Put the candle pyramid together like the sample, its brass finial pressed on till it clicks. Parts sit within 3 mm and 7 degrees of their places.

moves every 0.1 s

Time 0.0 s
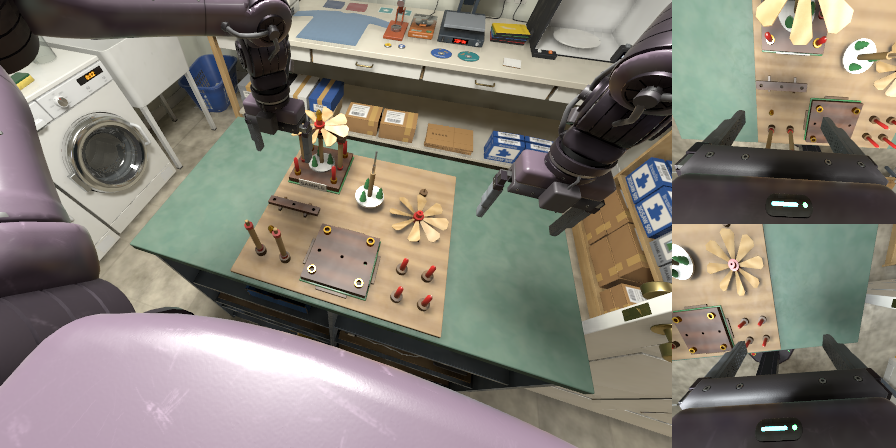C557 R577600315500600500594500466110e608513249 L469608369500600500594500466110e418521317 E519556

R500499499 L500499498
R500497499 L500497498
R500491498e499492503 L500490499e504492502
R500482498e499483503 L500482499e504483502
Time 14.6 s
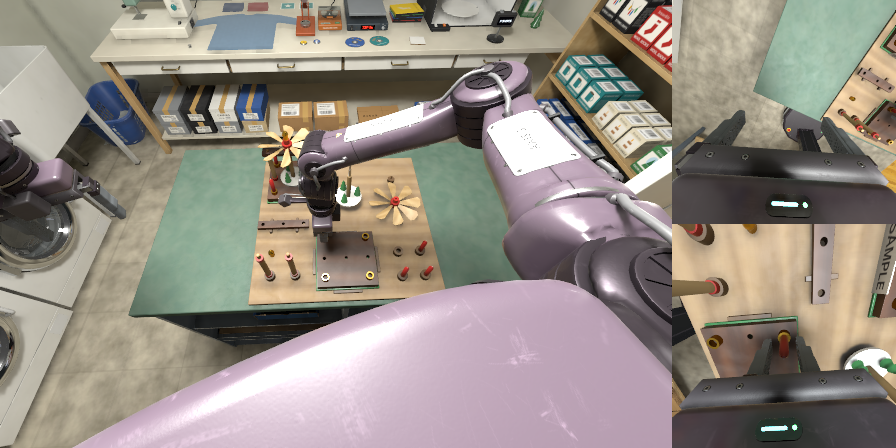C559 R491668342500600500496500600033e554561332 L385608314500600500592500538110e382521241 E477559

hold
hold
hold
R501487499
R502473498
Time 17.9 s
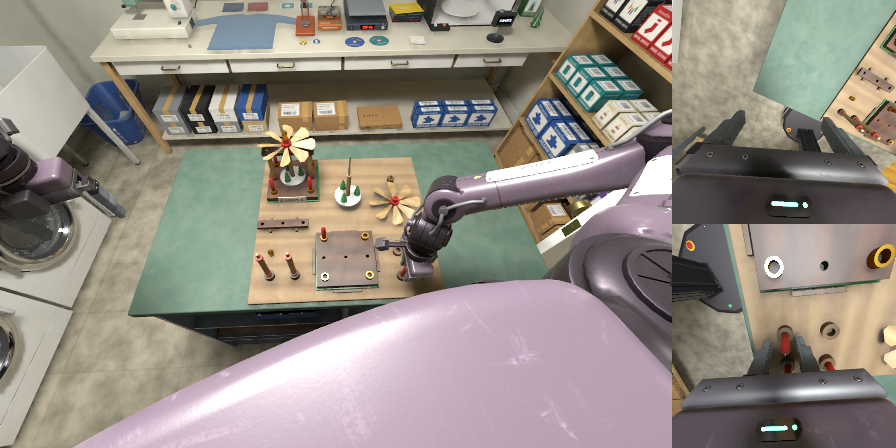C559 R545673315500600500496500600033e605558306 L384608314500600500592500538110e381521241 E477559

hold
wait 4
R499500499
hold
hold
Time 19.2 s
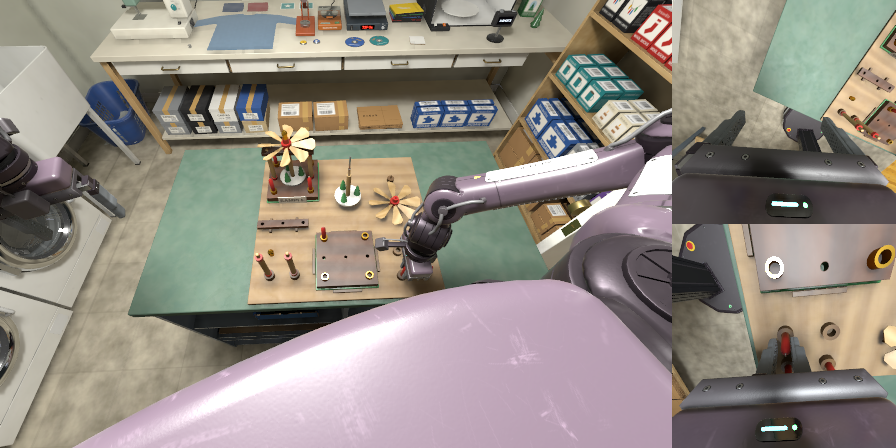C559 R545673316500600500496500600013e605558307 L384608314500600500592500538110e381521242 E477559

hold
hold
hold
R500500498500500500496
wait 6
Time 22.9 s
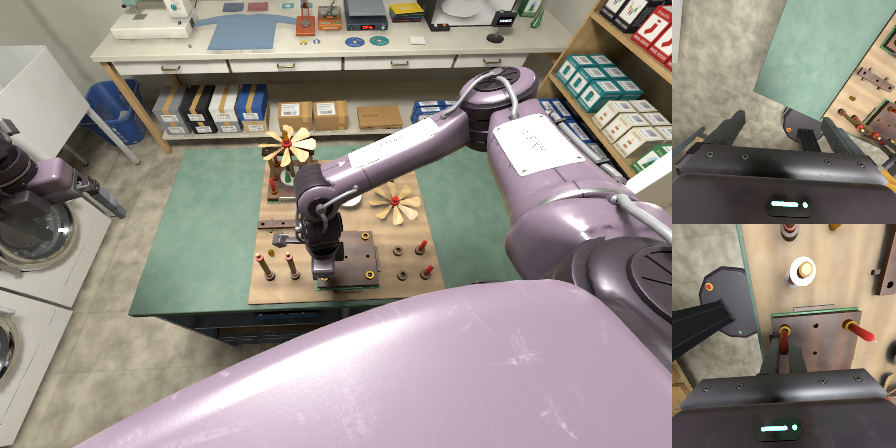C559 R492662312500600500496500600011e556562332 L384608314500600500592500538110e382521241 E477559

hold
hold
hold
R501503500
R501506500
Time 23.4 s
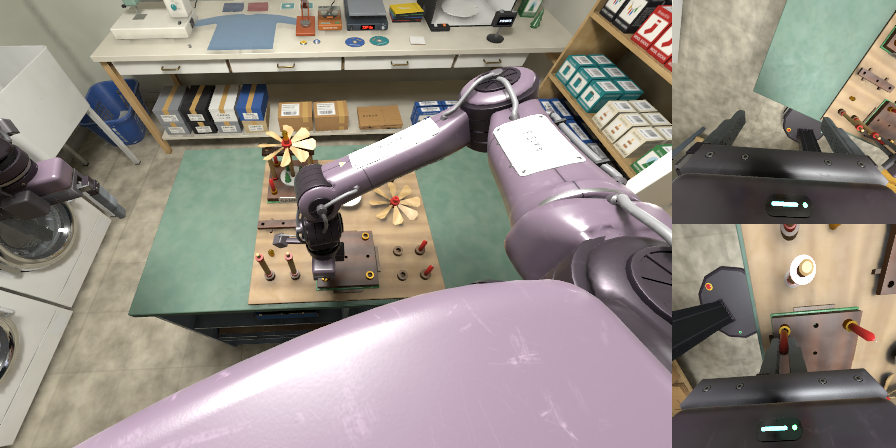C559 R492662312500600500496500600011e557562332 L384608314500600500592500538110e382521241 E477559

R502508500
R502508499
R501509499
R501509499
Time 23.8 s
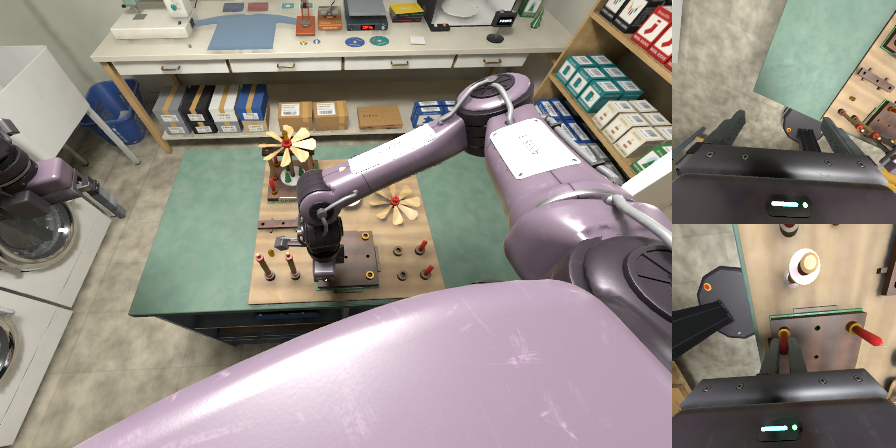C559 R492666313500600500496500600011e556564331 L384608314500600500592500538110e382521241 E477559

R502506499
R502503499
hold
hold
R502502499500500500522
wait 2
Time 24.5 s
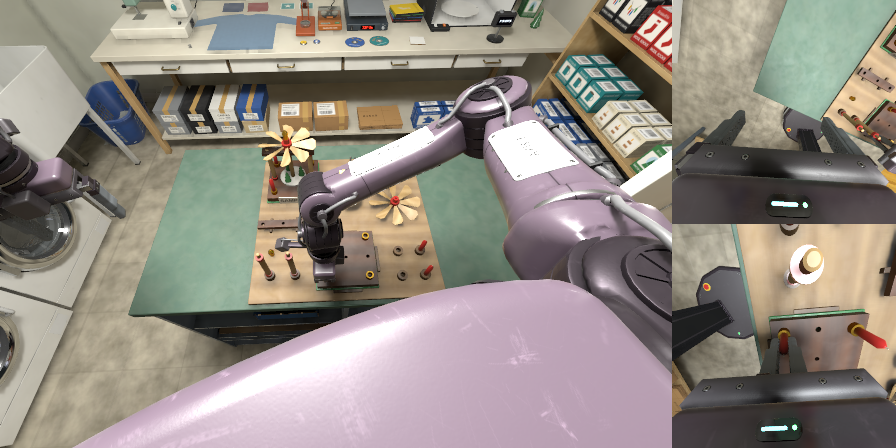C559 R492667313499600500496500600011e556565331 L384608314500600500592500538110e382521242 E477559

hold
hold
hold
hold
hold
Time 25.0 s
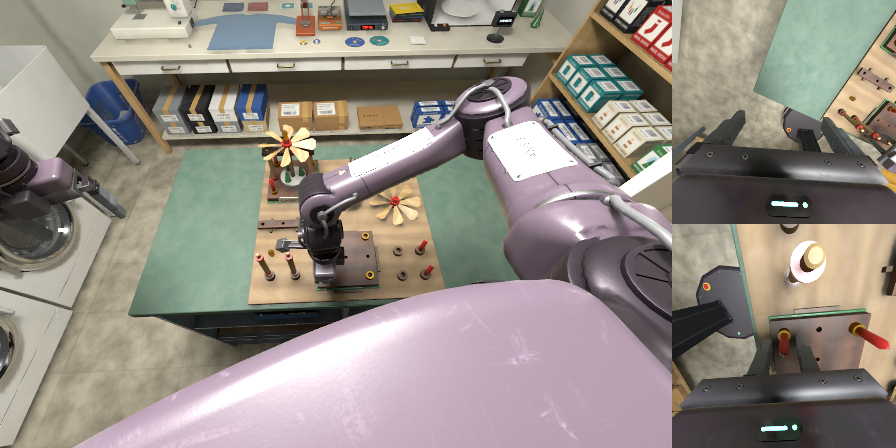C559 R492668312500600500496500600033e556565331 L384608314500600500592500538110e382521241 E477559

R501487499
R501474500
R505463501
R513457503e513467501
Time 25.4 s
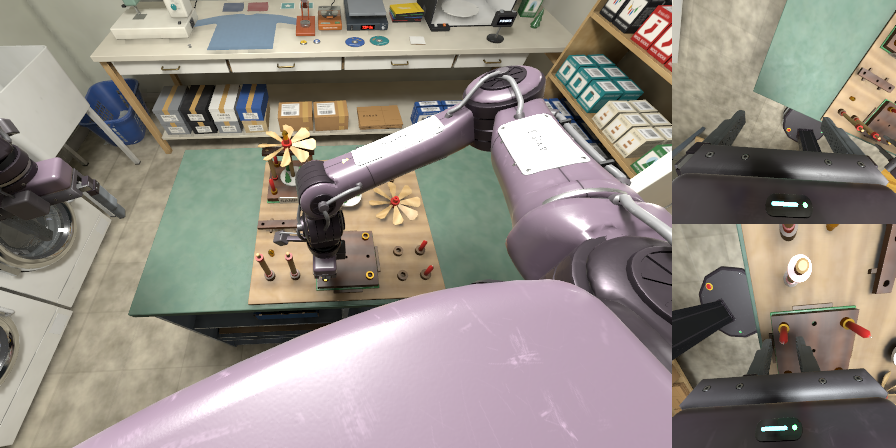C559 R493658313499600500496500600033e559561331 L384608314500600500592500538110e382521241 E477559

R526464507e525464498
R538476511e538477492
R545489513
R548499515
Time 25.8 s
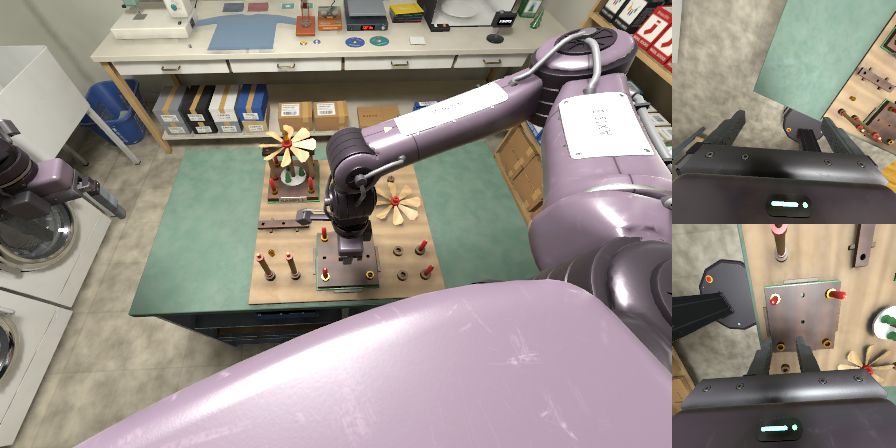C559 R508646318499600500496500600033e576550328 L384608314500600500592500538110e382521241 E477559

R549504516
R549505515500501499500
R548505514
R547504514
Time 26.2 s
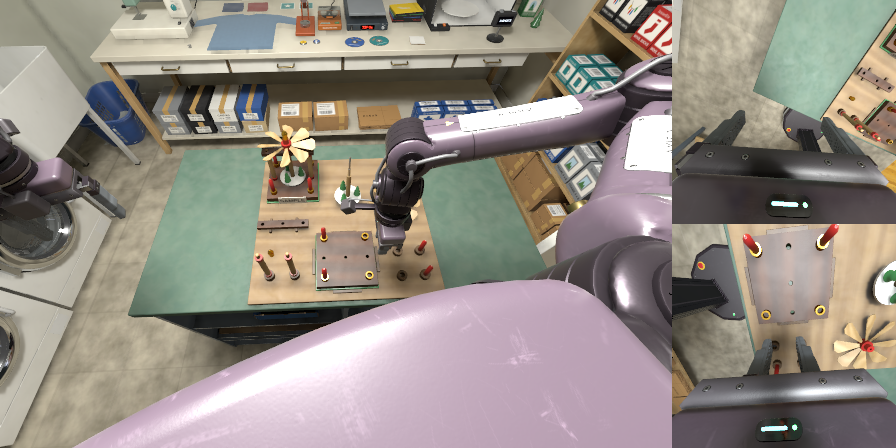C559 R529648324500600500497500600033e596551315 L384608314500600500592500538110e381521241 E477559

R547504515
R547505515
R547507514
R544511514
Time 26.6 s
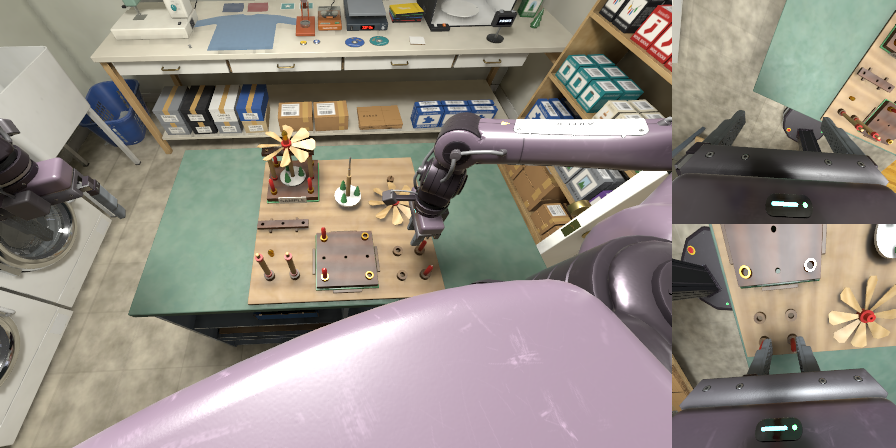C559 R547651330500600500497500600033e610552300 L384608314500600500592500538110e381521242 E477559

R534519510
R522525506
R510521503
R503513500
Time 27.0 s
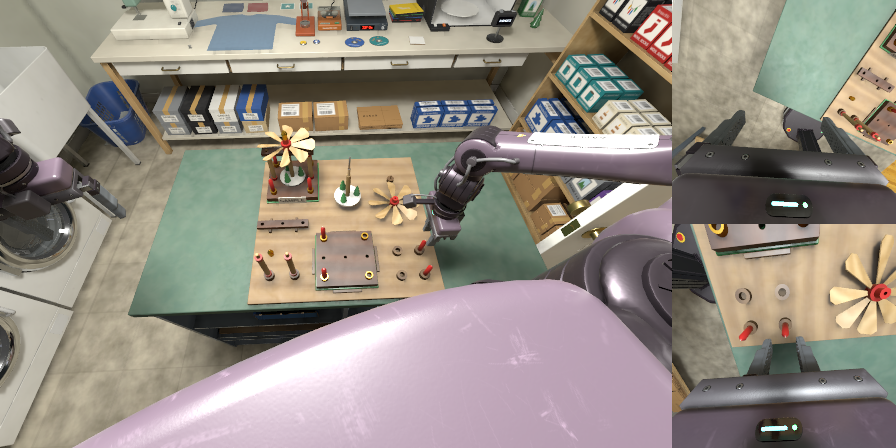C559 R561661335500600499497501600033e612554297 L384608314500600500592500538110e381521242 E477559

R500505499
hold
hold
hold
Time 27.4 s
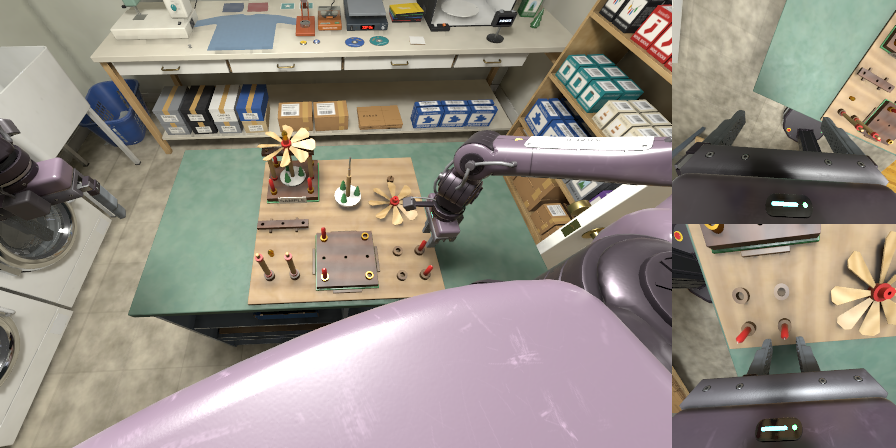C559 R561662335500600500497500600033e612554297 L384608314500600500592500538110e381521242 E477559

hold
R499500499
R499504499
R500511499
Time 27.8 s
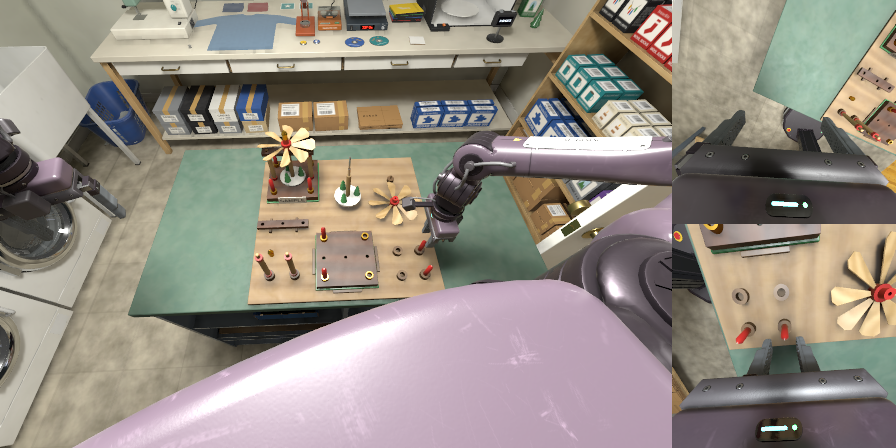C559 R561663335500600500497500600033e612554298 L384608314500600500592500538110e381521242 E477559

R501517499
R500520499
R500518499
R500512499
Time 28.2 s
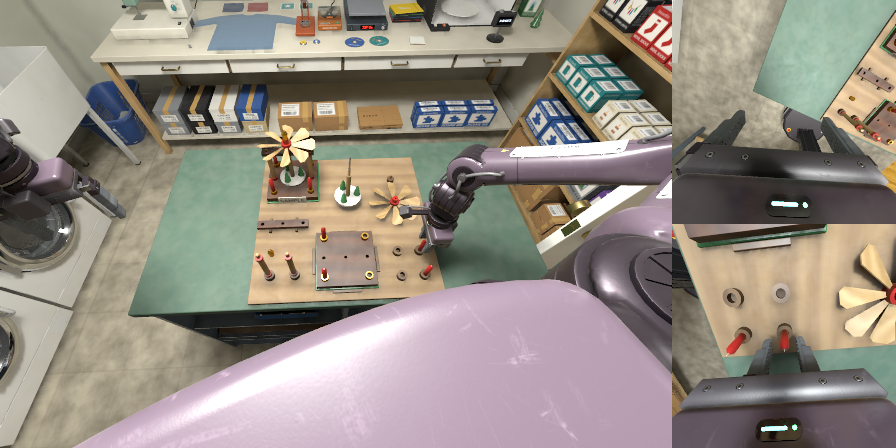C559 R561671335500600500497500600033e609556301 L384608314500600500592500538110e381521242 E477559

R500506499
R500502498
hold
hold
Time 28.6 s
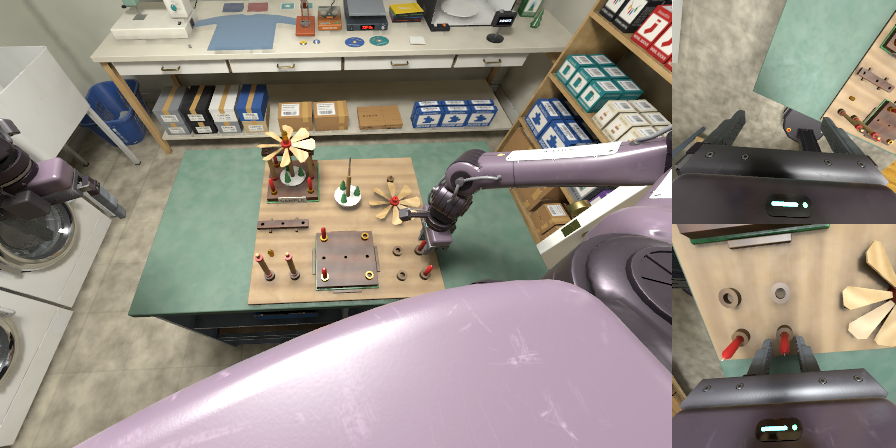C559 R561673335500600500497500600033e609556302 L384608314500600500592500538110e381521242 E477559

hold
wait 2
R498499499
hold
hold
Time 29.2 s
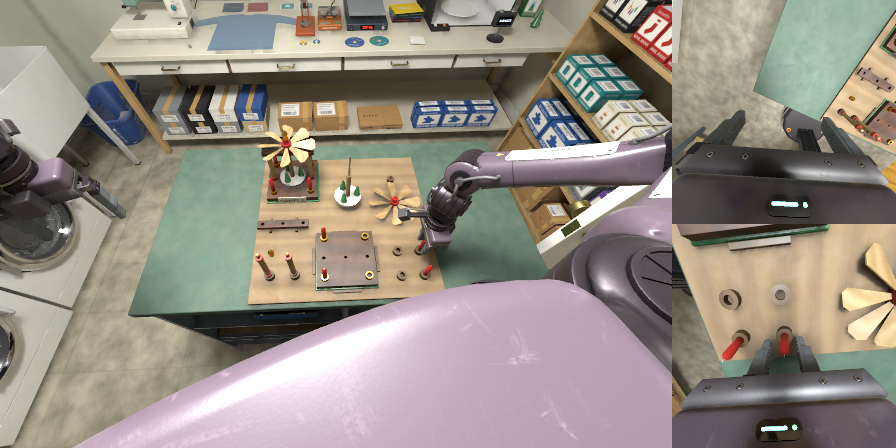C559 R561673335500600500497500600033e609556302 L384608314500600500592500538110e381521242 E477559

hold
R500499499500500500474
hold
hold
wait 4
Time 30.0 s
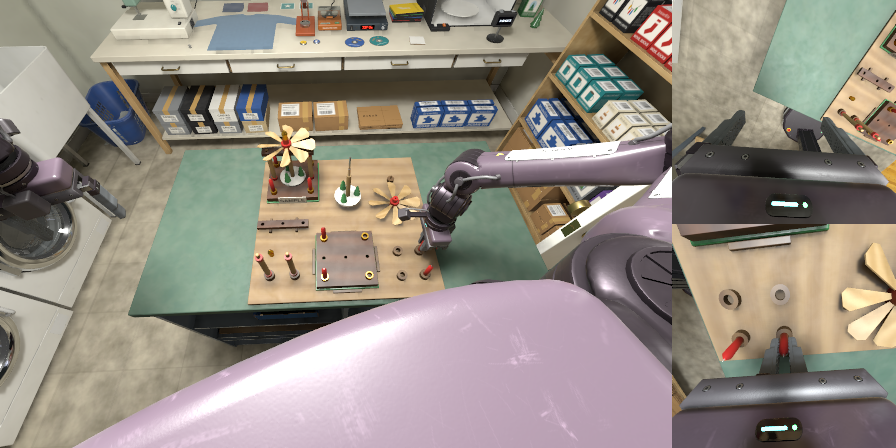C559 R561673335500600500497500600012e609556302 L384608314500600500592500538110e381521242 E477559

hold
R500499499500500500496
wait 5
R500493498
R499485498
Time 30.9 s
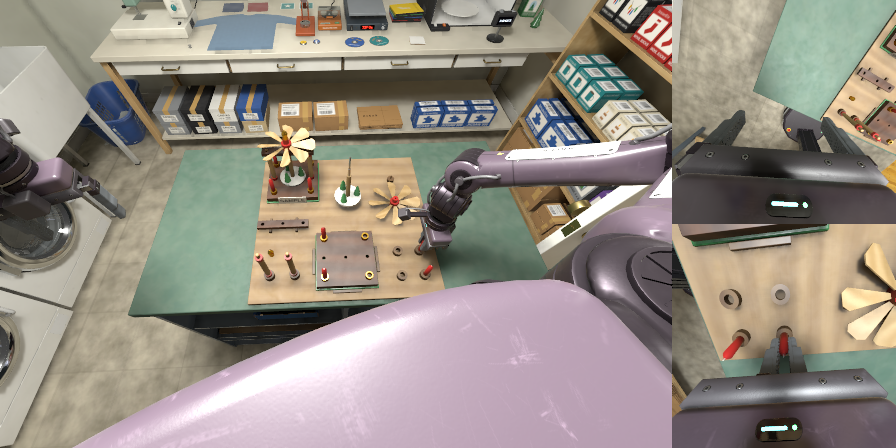C559 R561672335500600500497500600011e609556302 L384608314500600500592500538110e381521241 E477559

R496476499
R491470501
R477475504
R463483506500500500500
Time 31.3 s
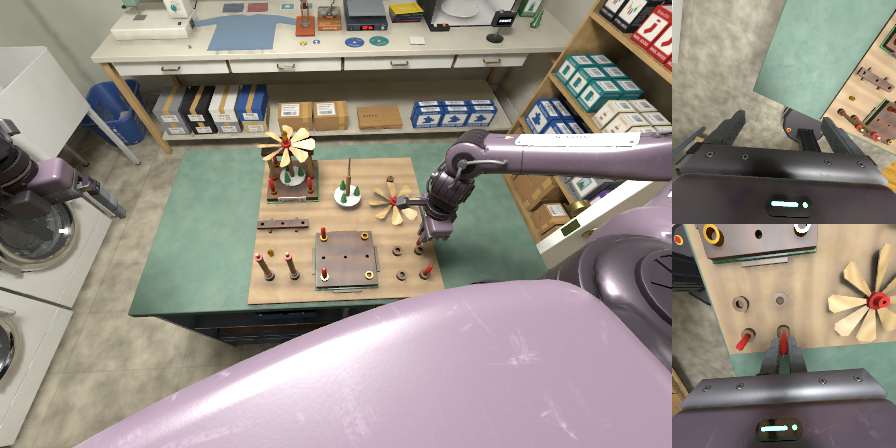C559 R555661336500600500497500600011e609554302 L384608314500600500592500538110e381521242 E477559

R454488508
R451491509
R452491509e463498534
R454492507
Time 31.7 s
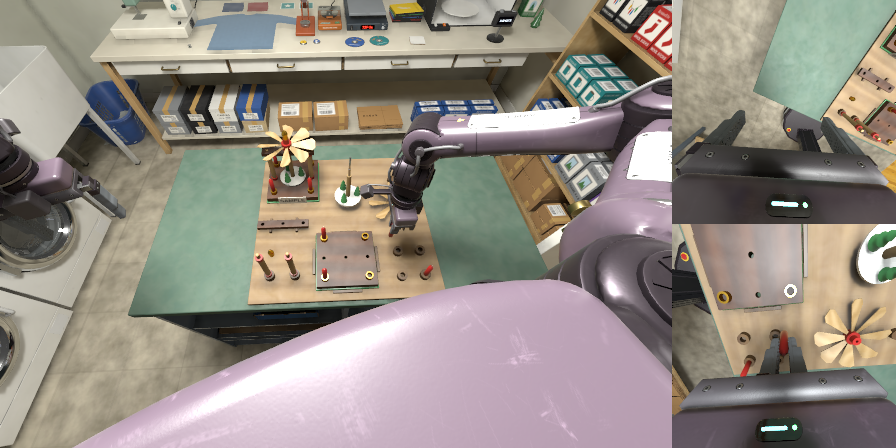C559 R535657340500600499497501600011e596554315 L384608314500600500592500538110e382521241 E477559

R460497506
R468503504
R481510503
R493514501
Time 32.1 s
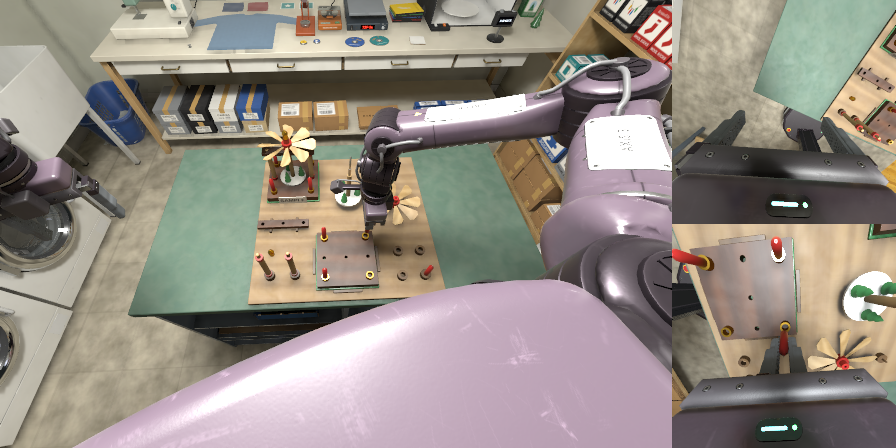C559 R521658343500600499497501600011e584556324 L384608314500600500592500538110e382521241 E477559

R499511500
R501506499
hold
hold
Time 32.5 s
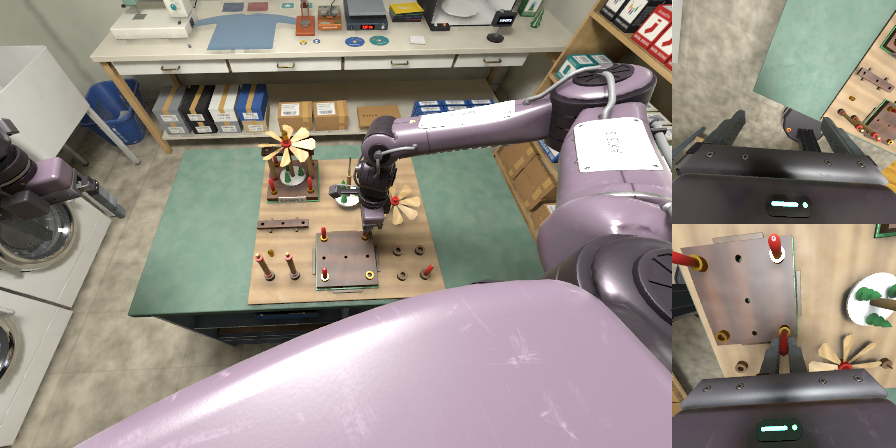C559 R520662343500600500497500600011e583557324 L384608314500600500592500538110e381521241 E477559

hold
hold
hold
hold
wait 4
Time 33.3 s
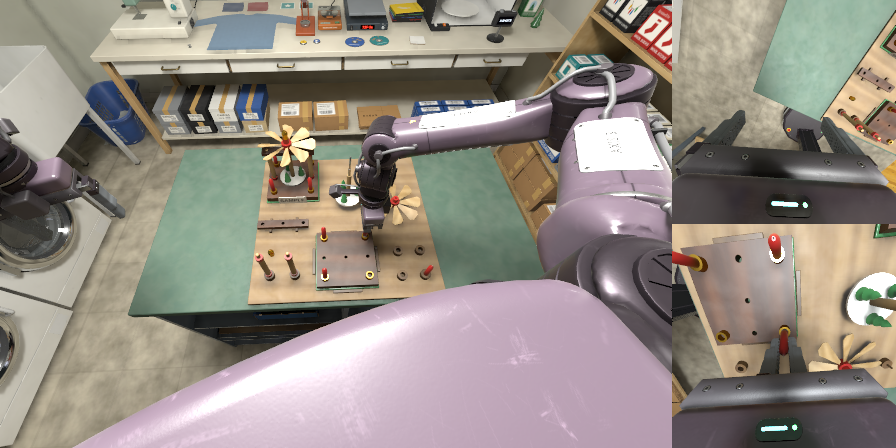C559 R520661343500600500497500600011e583557324 L384608314500600500592500538110e382521241 E477559

R501503499
R502507499
R501508499
R500508499
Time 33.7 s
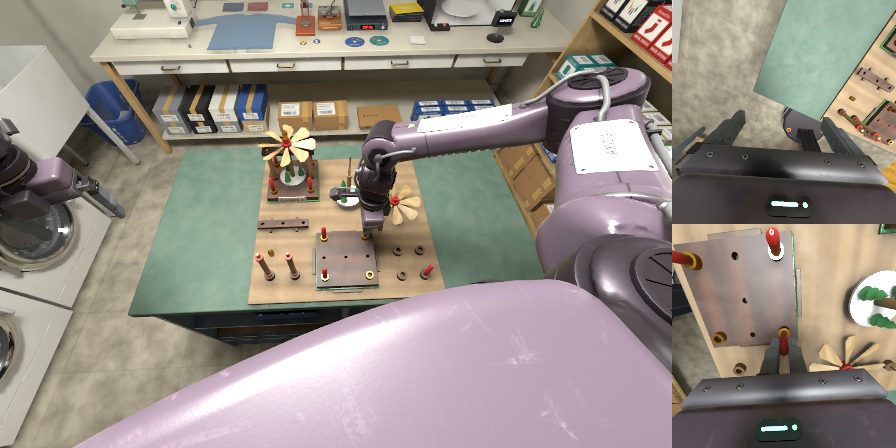C559 R520664343500600500497500600011e582558324 L384608314500600500592500538110e382521241 E477559

R500508499
R500508499
R500506498
hold
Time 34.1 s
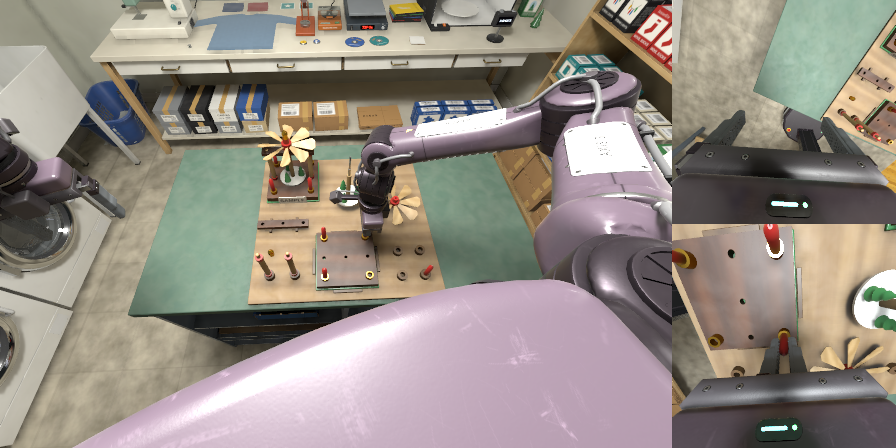C559 R520667344500600500497500600011e582560325 L384608314500600500592500538110e382521241 E477559

hold
R500502499500500500522
hold
hold
R501501499
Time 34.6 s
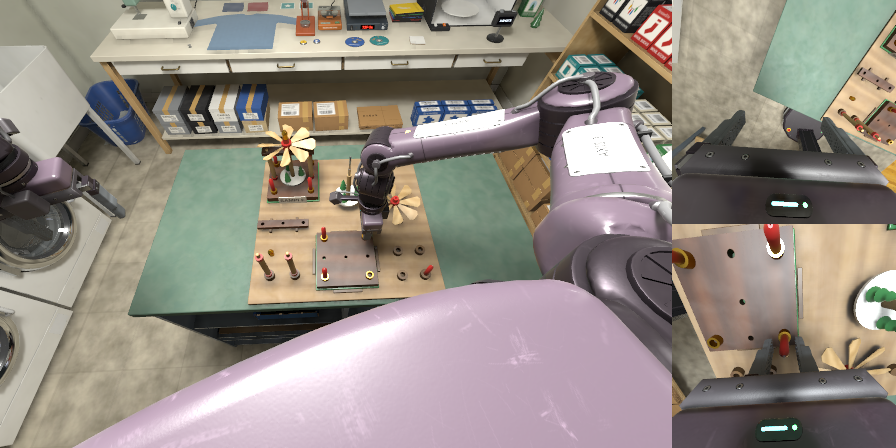C559 R520668343500600500497500600034e581560325 L384608314500600500592500538110e382521241 E477559

hold
hold
hold
hold
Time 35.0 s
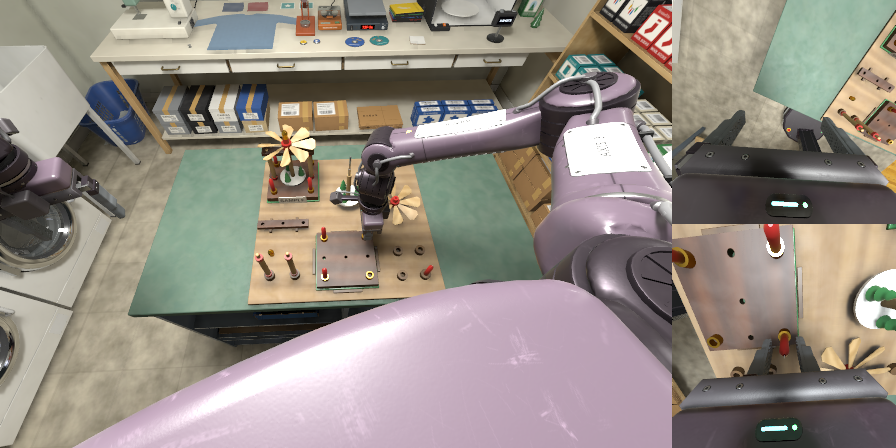C559 R521668343500600500497500600033e582560325 L384608314500600500592500538110e382521241 E477559

hold
R500488499
R501475499e503486500
R504464496
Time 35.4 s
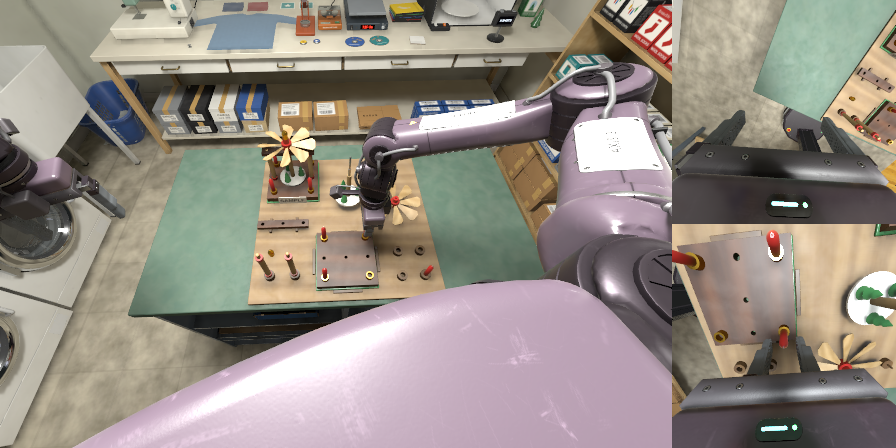C559 R521660343500600500497500600033e583557324 L384608314500600500592500538110e382521241 E477559

R510460491
R521469485
R531483479
R537495475
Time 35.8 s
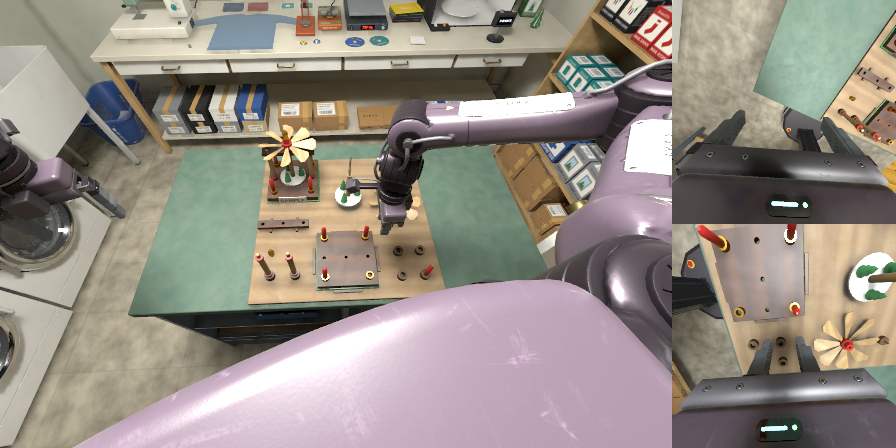C559 R529649338500600500497500600033e595552317 L384608314500600500592500538110e382521241 E477559

R540502473
R541507472
R540509473
R539511473
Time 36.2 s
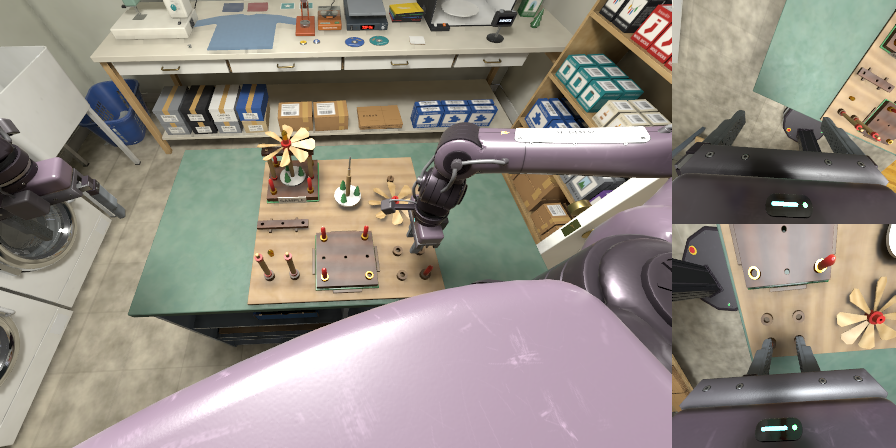C559 R549652325500600500497500600033e610553301 L384608314500600500592500538110e381521241 E477559

R537513474
R531516478
R522517484
R512515491
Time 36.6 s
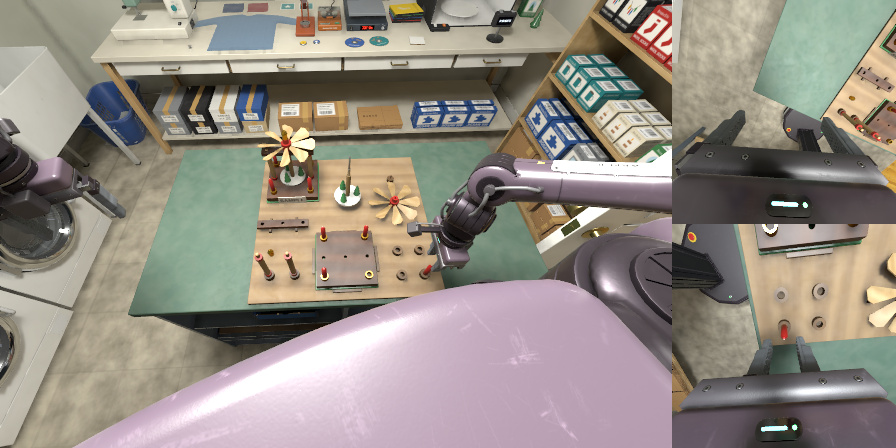C559 R560659317500600500497500600033e617553287 L384608314500600500592500538110e381521242 E477559

R504511497
R501506499
hold
hold
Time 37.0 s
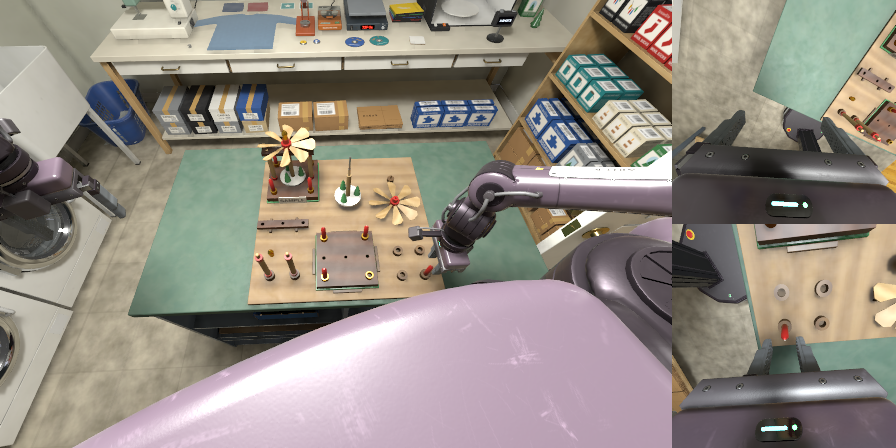C559 R561662316500600500497500600033e618553286 L384608314500600500592500538110e381521242 E477559

hold
hold
hold
R498499500
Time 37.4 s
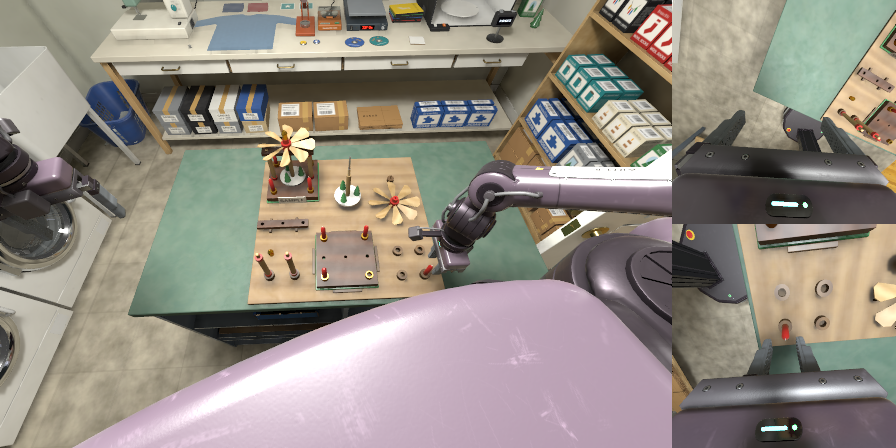C559 R561662316500600500497500600033e618553287 L384608314500600500592500538110e381521242 E477559

hold
hold
hold
R500508499
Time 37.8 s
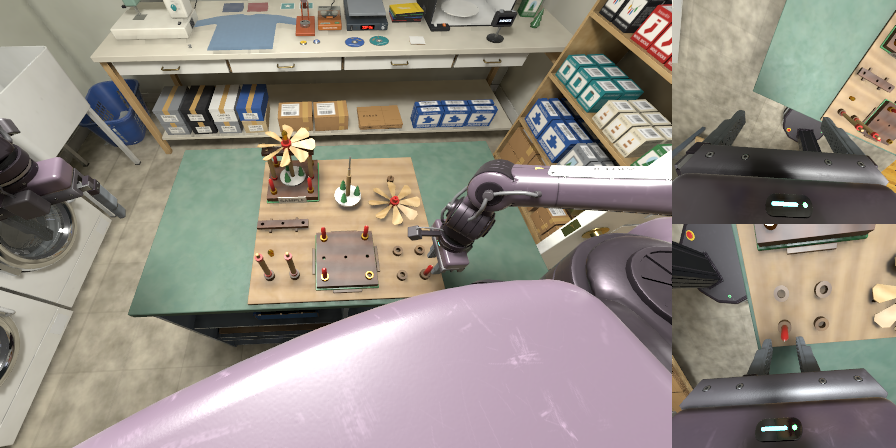C559 R561662316500600500497500600033e618554287 L384608314500600500592500538110e381521242 E477559

R500516500
R500520500
R500520500
R501515499
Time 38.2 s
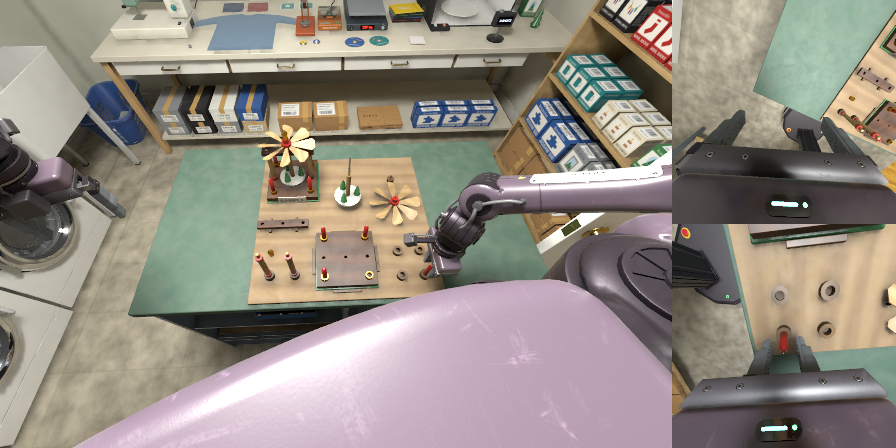C559 R561671317500600500497500600033e615555292 L384608314500600500592500538110e381521242 E477559

R500509499
R500504498
hold
hold
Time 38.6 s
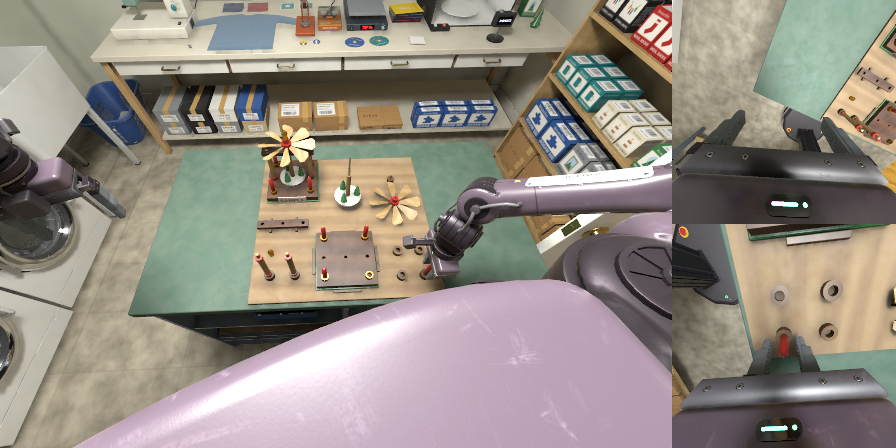C559 R561673317500600500497500600033e614556294 L384608314500600500592500538110e381521242 E477559

hold
R500499499500500500474
hold
hold
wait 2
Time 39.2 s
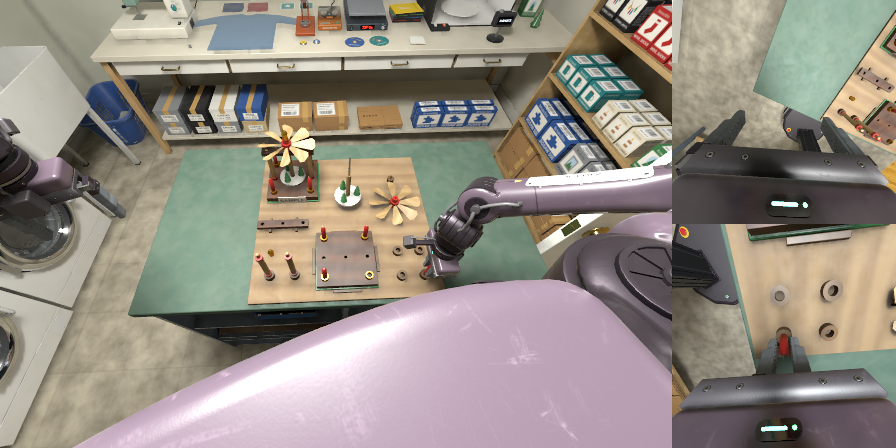C559 R561673317500600500497500600012e614556293 L384608314500600500592500538110e381521242 E477559

hold
hold
R500499499500500500496
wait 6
R500493499
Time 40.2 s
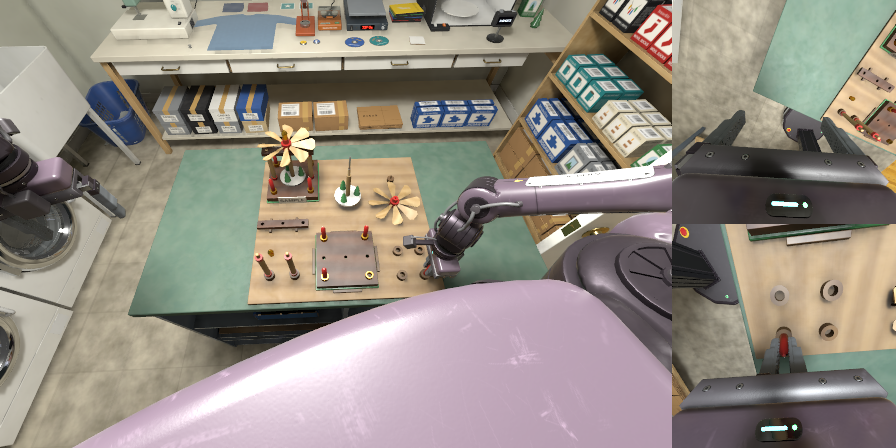C559 R561673317500600500497500600011e614556293 L384608314500600500592500538110e381521242 E477559

R499485499
R497475498
R493468498
R480471497
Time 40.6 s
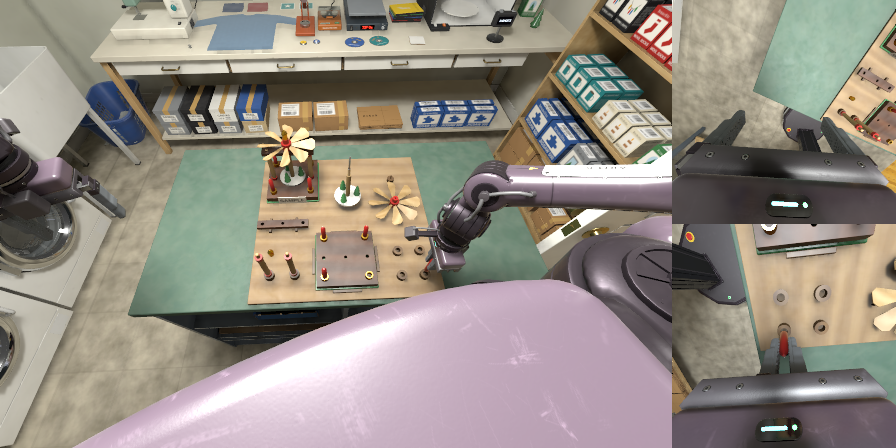C559 R558661317500600500497500600011e617554289 L384608314500600500592500538110e381521242 E477559

R466478496
R455487496
R451493495
R451494495e462504547
